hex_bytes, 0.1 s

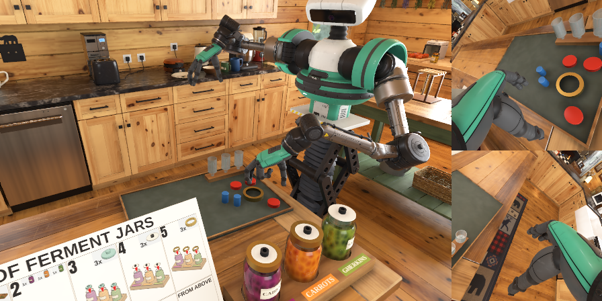R -69 276 1127, 0 100 1, -89 0 -46, 96, tips 15 -12 123, 21 106 124, 4 106 125, -13 107 122, -28 104 102. L 132 493 758, 0 100 1, 99 0 -17, 88, tips 15 5 124, 24 -98 125, 6 -99 125, -10 -40 66, -21 -39 59. Base. Camera 1547, 0 46 89, 100 -1 0

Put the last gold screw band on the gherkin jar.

8008008008008008000008008008008008008008008008008008008008008008008CD7A18918007FE83313F800800800800800800800800800800800800800800800800800800
